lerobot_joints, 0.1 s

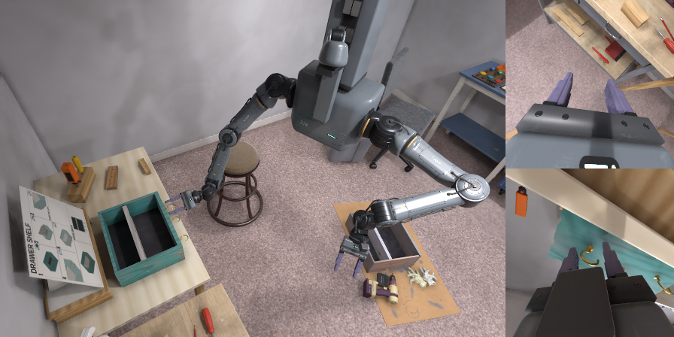R joints 33 31 -113 34 65 -43 -120, 568 -485 935, 91 -42 0, 33 71 -62, 47. L joints 82 79 -108 130 -40 -50 -48, 451 362 1116, 63 13 -77, 21 -98 0, 60. Torso joints 784. Base. Camera 1126 345 2222, -58 -37 -72, -58 81 5
{"right_j1.pos": 33.1, "right_j2.pos": 31.1, "right_j3.pos": -113.2, "right_j4.pos": 34.1, "right_j5.pos": 65.0, "right_j6.pos": -43.3, "right_j7.pos": -120.1, "right_grip.pos": 50, "left_j1.pos": 81.6, "left_j2.pos": 79.3, "left_j3.pos": -108.4, "left_j4.pos": 129.8, "left_j5.pos": -39.7, "left_j6.pos": -49.6, "left_j7.pos": -48.1, "left_grip.pos": 64, "t1.pos": 783.6, "forward.pos": 0.0, "left.pos": 0.0, "turn_left.pos": 0.0}

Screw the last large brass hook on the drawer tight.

{"right_j1.pos": 35.4, "right_j2.pos": 31.4, "right_j3.pos": -119.8, "right_j4.pos": 34.9, "right_j5.pos": 64.1, "right_j6.pos": -48.0, "right_j7.pos": -143.2, "right_grip.pos": 50, "left_j1.pos": 81.6, "left_j2.pos": 79.3, "left_j3.pos": -108.4, "left_j4.pos": 129.8, "left_j5.pos": -39.6, "left_j6.pos": -49.6, "left_j7.pos": -48.1, "left_grip.pos": 64, "t1.pos": 783.6, "forward.pos": 0.0, "left.pos": 0.0, "turn_left.pos": 0.0}
